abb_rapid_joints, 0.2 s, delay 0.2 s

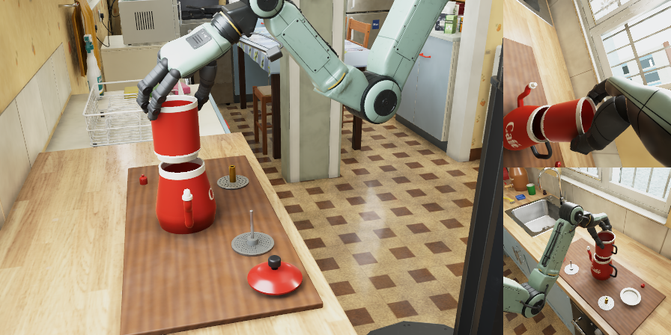R joints -33 22 116 -8 -87 -30, 618 297 263, 44 -21 -87, 62 77 13, 86, tips 20 4 149, 30 109 151, 8 110 150, -14 52 67. Torso joints 788. Camera 299 1202 538, 17 -90 -40, -98 -17 -4
MoveAbsJ [-32.8,21.7,116.3,-8.4,-86.8,-30.2], vmax, fine, tool0;
g_MoveTo 86.2;
Set_thumb [20.0,4.1,149.4];
Set_index [30.4,108.8,150.5];
Set_middle [8.2,110.0,149.6];
Set_ring [-14.1,52.2,67.0];
Set_torso [788.3];

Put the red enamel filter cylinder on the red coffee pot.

MoveAbsJ [-33.6,20.8,116.0,-9.5,-86.3,-29.3], vmax, fine, tool0;
g_MoveTo 71.5;
Set_thumb [19.9,23.0,149.2];
Set_index [29.7,100.9,150.9];
Set_middle [8.2,99.9,148.9];
Set_ring [-14.2,52.2,67.1];
